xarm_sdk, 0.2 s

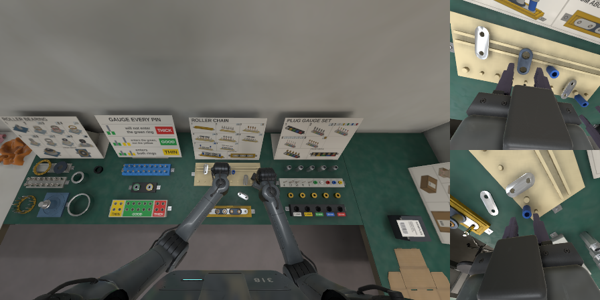R 352 -180 80, 0 1 -100, 87 -49 -1, 34. L 422 19 66, 18 1 -98, 6 -100 0, 45. Base. Head 0 69. Camera 216 0 950, 36 0 -93, 0 -100 0
right.set_servo_cartesian([352.5, -179.7, 79.5, -179.7, -0.3, 60.6])
right.set_gripper_position(308)
left.set_servo_cartesian([422.3, 19.4, 65.6, -179.9, -10.5, 3.7])
left.set_gripper_position(403)
base.move(0.0, 0.0, 0.0)
head.move(0.0, 68.7)

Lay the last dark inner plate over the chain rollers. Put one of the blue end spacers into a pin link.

right.set_servo_cartesian([356.4, -182.6, 78.6, -180.0, 0.1, 60.3])
left.set_servo_cartesian([422.1, 19.5, 65.6, -179.9, -10.5, 3.7])
base.move(0.0, 0.2, 0.0)
